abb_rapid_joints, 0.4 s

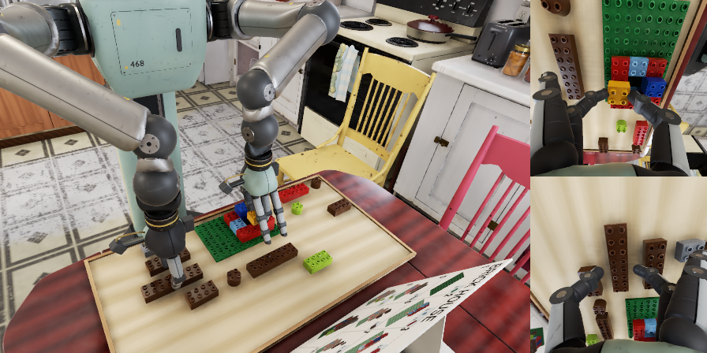R joints 106 23 -125 87 -62 15 -26, 586 -165 816, 0 0 -100, -100 1 0, 43, tips 0 -31 145, 23 99 132, 0 29 147, -23 102 129. L joints 102 16 -111 90 -73 11 163, 547 68 845, 0 2 -100, -100 1 0, 25, tips 0 22 145, 23 -89 140, 0 -21 146, -23 -87 141. Torso joints 659. Base. Camera 1050 -279 1411, -65 47 -60, 55 83 7
T_ROB_R: MoveAbsJ [105.5,22.9,-125.0,87.1,-61.8,15.1,-26.0], vmax, fine, tool0;
T_ROB_R: g_MoveTo 42.7;
T_ROB_R: Set_thumb [0.0,-31.3,144.7];
T_ROB_R: Set_index [23.0,99.1,132.3];
T_ROB_R: Set_middle [0.0,29.2,146.6];
T_ROB_R: Set_ring [-23.0,102.5,128.9];
T_ROB_L: MoveAbsJ [102.0,15.8,-111.1,90.1,-73.0,11.0,163.0], vmax, fine, tool0;
T_ROB_L: g_MoveTo 25.0;
T_ROB_L: Set_thumb [0.0,21.9,144.6];
T_ROB_L: Set_index [23.0,-89.2,139.9];
T_ROB_L: Set_middle [0.0,-20.8,146.3];
T_ROB_L: Set_ring [-23.0,-86.6,141.5];
Set_torso [659.4];
Set_base [0.0,0.0,0.0];

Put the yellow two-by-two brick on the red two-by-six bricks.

T_ROB_R: g_MoveTo 43.3;
T_ROB_R: Set_thumb [0.0,-31.8,145.2];
T_ROB_R: Set_index [23.0,101.8,129.4];
T_ROB_R: Set_middle [0.0,29.5,146.7];
T_ROB_R: Set_ring [-23.0,102.6,128.8];
T_ROB_L: MoveAbsJ [101.0,16.1,-111.1,90.2,-72.5,9.8,164.7], vmax, fine, tool0;
T_ROB_L: g_MoveTo 10.3;
T_ROB_L: Set_thumb [0.0,0.3,135.8];
T_ROB_L: Set_index [23.0,-89.4,140.0];
T_ROB_L: Set_middle [0.0,13.2,130.3];
T_ROB_L: Set_ring [-23.0,-86.5,141.5];
Set_base [0.0,0.1,0.0];
